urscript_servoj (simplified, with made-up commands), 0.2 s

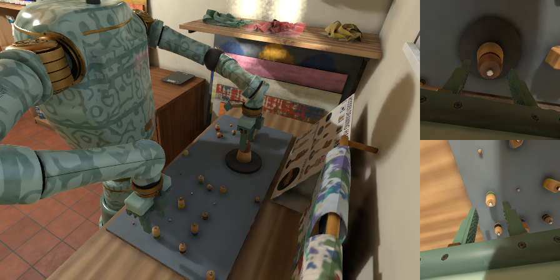R joints 96 75 -126 132 -135 78 -122, 287 -321 89, 0 0 -100, 30 95 0, 41. L joints 71 15 -79 76 104 -109 74, 497 62 106, -1 0 -100, 34 94 -1, 62. Torso joints 461. Base. Camera 483 -671 617, -14 81 -58, 98 19 4
right: servoj([1.6737, 1.3053, -2.1945, 2.3111, -2.3530, 1.3576, -2.1363])
right: rq_move(160)
left: servoj([1.2370, 0.2645, -1.3788, 1.3240, 1.8132, -1.8995, 1.2912])
left: rq_move(111)
set_torso([0.461])
set_base([0.000, 0.000, 0.0000])

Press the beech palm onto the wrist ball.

right: servoj([1.6731, 1.3041, -2.1944, 2.3106, -2.3530, 1.3573, -2.1356])
left: servoj([1.2560, 0.2851, -1.3628, 1.3472, 1.8501, -1.9389, 1.1686])
set_base([0.000, 0.000, 0.0001])
